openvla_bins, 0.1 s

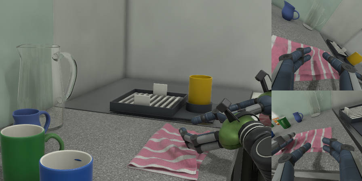R 226 66 935, -93 30 23, 23 -3 97, 30, tips 0 -24 145, 12 23 146, -12 23 147. L 129 86 842, -71 3 71, 55 -61 57, 30, tips 0 24 145, 12 -23 146, -12 -23 146. Base. Camera 323, 3 -98 -21

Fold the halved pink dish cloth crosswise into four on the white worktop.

126 128 129 123 127 112 60 128 128 128 128 128 128 128 128 128 125 125 143 123 146 119 61 128 128 128 128 128 128 128 128 128 128 128 128
